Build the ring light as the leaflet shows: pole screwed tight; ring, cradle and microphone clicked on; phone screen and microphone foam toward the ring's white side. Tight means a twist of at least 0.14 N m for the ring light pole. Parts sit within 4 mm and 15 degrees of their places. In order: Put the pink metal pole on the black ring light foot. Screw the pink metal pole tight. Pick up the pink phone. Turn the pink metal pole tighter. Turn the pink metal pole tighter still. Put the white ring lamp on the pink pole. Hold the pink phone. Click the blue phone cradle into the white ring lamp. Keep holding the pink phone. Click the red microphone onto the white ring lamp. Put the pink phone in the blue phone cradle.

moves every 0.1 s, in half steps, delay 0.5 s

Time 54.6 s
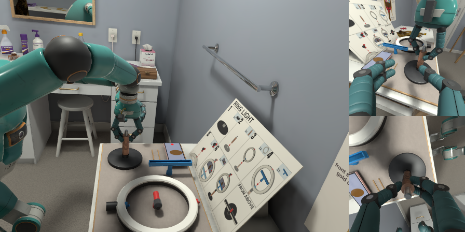C527 R470626449500600500404500528014t500484643i512514645m488515645e448540383 L472621477541536416410499456049t500534645i512467646m488468646e381611557

R496502501500522500500
R497502500500504500500
hold
R500500500
hold
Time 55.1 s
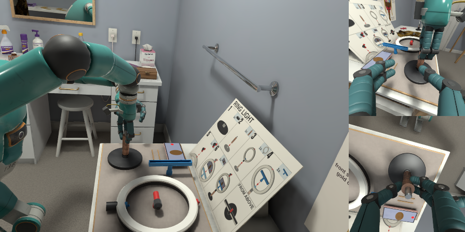C527 R470626449500600500467500594014t500484643i512514645m488515645e447539384 L472621477541536416410499456049t500534645i512467646m488468646e381611557

hold
hold
R497500500500494500500t500528484i500478490m500478490 L504502504506500506500t500503500i500497500m500497500
R496502501500488500500t500513495i500491497m500490497 L507504507510498513500t500511500i500489500m500488500
R496502501500476500500t500499500i500501500m500501500 L513504510514496520500t500519500i500481500m500480500
R497502500500460500500t500498500i500502500m500502500 L519504512516496524500t500523500i500478500m500477500
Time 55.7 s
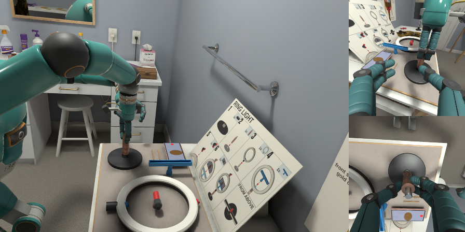C527 R470626449500600500471500596014t500484643i512514645m488515645e447538384 L472621477541536416410499456049t500534645i512467646m488468646e381611557

R497502500499438499500t500498500i500503500m500503500 L527504512517494528500i500483500
R497502500499416499500t500498500i500503500m500503500 L531506508519492529500t500509500
R500502500500402500500t500498500 L535504501520490531500
R501500501501394499500i500502500 L541504495520486531500
R501500501500390497500 L547504492519484529500
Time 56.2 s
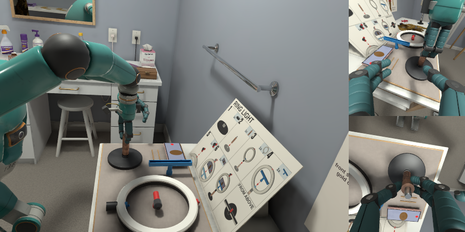C527 R470626449500600500455500589018t500481644i512516645m488516645e448540383 L475622480537549421412492453082t500550646i512451647m488451647e386604558

R500500500500390497500 L549502486517484528500
R500500500501390499500e513520490 L552502481517482528500
R500500500501390499500 L552500478517480528500
R499500501500390497500 L553500474517478525500
R499500501500392497500 L552500472517476522500
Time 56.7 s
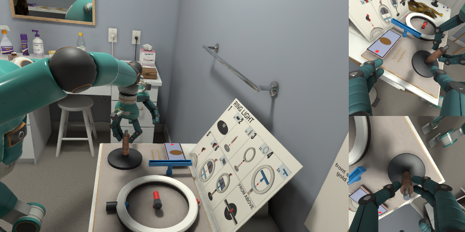C527 R470627449500600499402500518024t500479644i512519645m488519646e453546379 L485624480528572436422477441100t500559646i512442647m488442647e404598551

R499500501500390497500t500501499 L553500471517474522500
R500500500500390497500e508518494 L552498469517474522500
R499500499499390499500 L548498471519476521500
R499500499499390499500 L543498472520474519500
R500500500501390499500t500501500 L538500472522474518500
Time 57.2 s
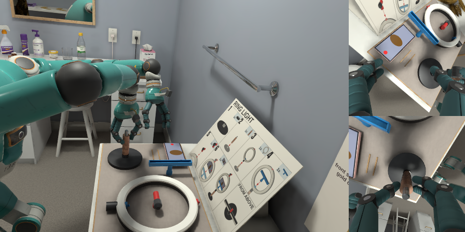C527 R470626449500600500434500425024t500478644i512519645m488519646e456553377 L499624475518587453442471424100t500559646i512442647m488442647e425593536

R500500500501390499500e506514494 L532500475521474515500
R499500499500390497500 L528498480523474514500
R499500499500390497500 L521500484524476512500
R501500499500390500500t500499501i500502500m500502500 L514500488523480511500
R501500499500390500500t500500501i500502500 L507500493520484508500
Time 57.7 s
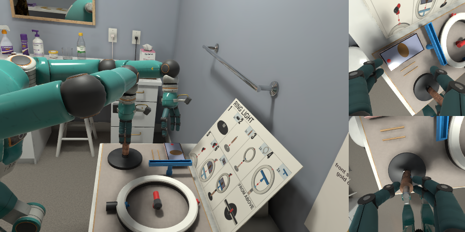C527 R469626449500600500531500405023t500479643i512519645m488519646e459558375 L512624467509596474469478408100t500559646i512442647m488442647e441585514

R500500500500390497500t500499501m500502500e504514499 L503500497514488505500
R497500500500390497500t500498501i500502501m500502501 L500502500509492503500
R499502499500390497500t500497501i500503501m500502501 L500500500506496500500
R501502499501392499500t500497501m500502501e504514499
R501500499500390500500
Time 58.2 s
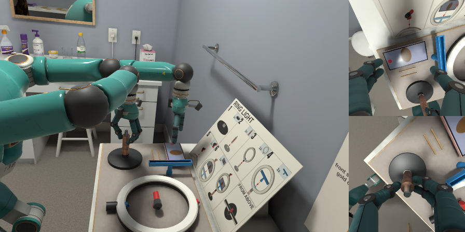C527 R469626449500600500598500479025t500479644i512520645m488520646e460563374 L517624464501600495490495401100t500559646i512442647m488442647e447579493

R501500499499396499500m500501500
R500500500499436499500t500499500m500501500
R500500500500478500500
R500500500m500501500
hold
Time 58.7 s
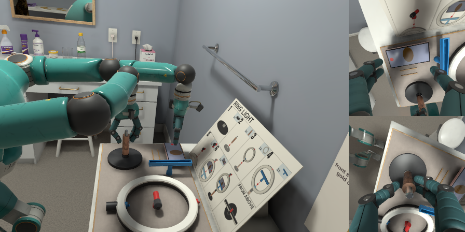C527 R469626449499600500568500574030t500476645i512523646m488523647e461567373 L517624464500600500494500400100t500559646i512442647m488442647e448578490

Rt500503500i500497500m500496500
R500500500500506500500t500509500i500496500m500495500
R500500500500514500500
R500500500500526500500t500504500i500496500m500495500
R500500500500540500500t500503500i500496500m500495500
R499500501500562500500t500499500i500499500m500499500e497488500
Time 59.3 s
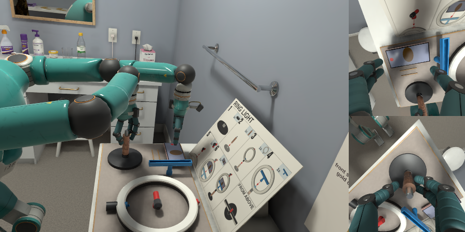C527 R469626449499600500544500590032t500475645i512523646m488524647e462568374 L517624464500600500494500400100t500559646i512442647m488442647e448578490

R499500501501582501500t500514494i500491497m500490496
R500500500500596503500t500528485i500479491m500478490
R500502500500606503500t500532481i500476489m500474487e496484501
R500500500499610501500t500526485i500480491m500478490
R501498499499610501500t500529483i500477490m500476489
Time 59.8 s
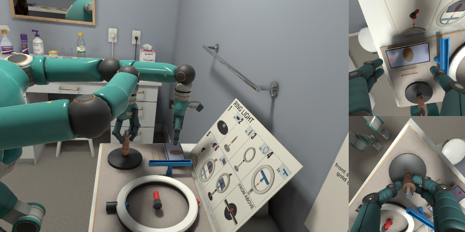C527 R469626449500600500565500576019t500483645i512519646m488518647e461567374 L517624464500600500494500400100t500559646i512442647m488442647e447578490

R501498499499610501500t500532480i500474488m500473487
R503498497501612501500t500534478i500472487m500471486e494478503
R503498497501610501500
R501498496500610503500i500473487m500472486
R501500496500610503500i500474487m500473486
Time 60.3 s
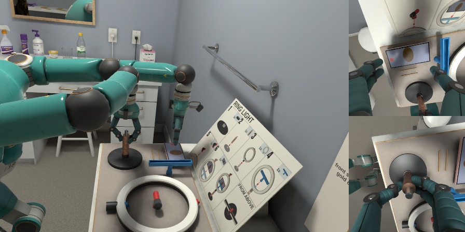C527 R469627449500600500600500491014t500486644i512517645m488517646e460563374 L517624464500600500494500400100t500559646i512442647m488442647e448578490

R501500496499610501500e492478506
R501498496499610501500
R501500496500610503500
R500500494500610503500e492480506
R500498494500610503500
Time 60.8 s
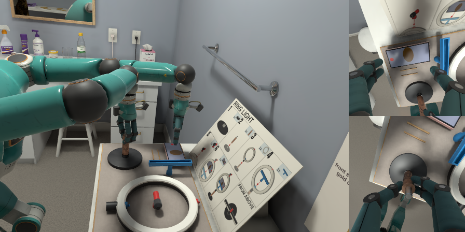C527 R469627450500600501543500410013t500486644i512516645m488516646e459559375 L517624464500600500494500400100t500559646i512442647m488442647e447578490

R499500496500610503500
R497500494500610503500e487474507
R496498496500610503500
R496498496500610503500
R494498497500608503500
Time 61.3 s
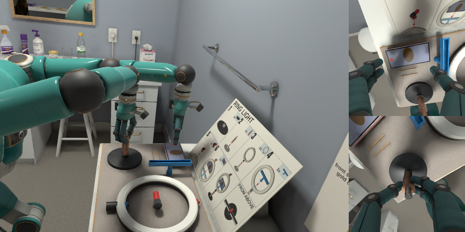C527 R470627450501600500444500417013t500486644i512516645m488516646e456553377 L517624464500600500494500400100t500559646i512442647m488442647e448578490

R494498497500608503500
R493498499500610503500e480470514
R493498499500610503500
R493498502500608503500
R493498502500602503500
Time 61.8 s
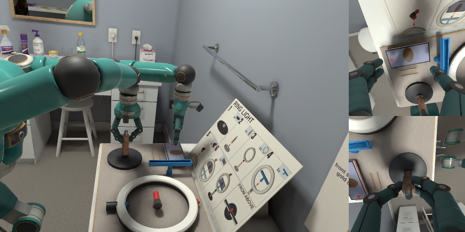C527 R470627449500600500400500506013t500486644i512516645m488516646e453547379 L517624464500600500494500400100t500559646i512442647m488442647e448578490

R494498503501564501500
R494498503500522500500
hold
hold
R500500500500500500500
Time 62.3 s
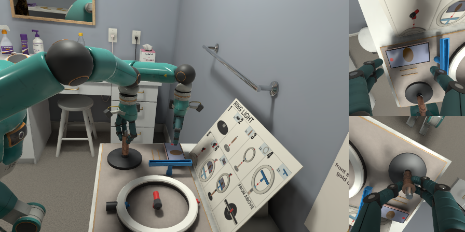C527 R470627448500600499454500589013t500486644i512516645m488516646e448540383 L517624464500600500494500400100t500559646i512442647m488442647e448578490

hold
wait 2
R497498503500494500500t500521489i500483493m500483493 L500502500500490500500
R496498504501486501500t500504498i500497499m500497499 L500504500499480501500
R496498504503474500500t500499500i500501500m500501500 L500506500499472501500
R497498503501460499500t500498500i500503500m500503500 L500508500500466500500
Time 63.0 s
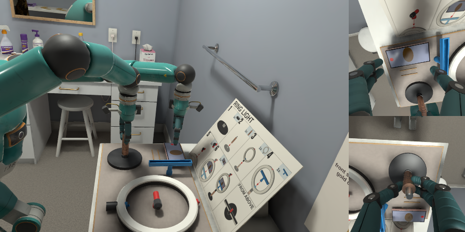C527 R470627448500600499472501596013t500486644i512516645m488516646e448539383 L517624464500600500494500400100t500559646i512442647m488442647e448578490

R497500503500438500500t500498500i500504500m500504500 L500508500500462500500
R499500501500416500500t500496500i500505500m500505500 L499508501500462500500
R501500501500402497500t500495500i500504501m500505500 L500508500500462500500
R501500501500394497500t500494500i500503501 L501508501500462500500
R501500501501392499500t500496501i500502501 L500508500501464501500
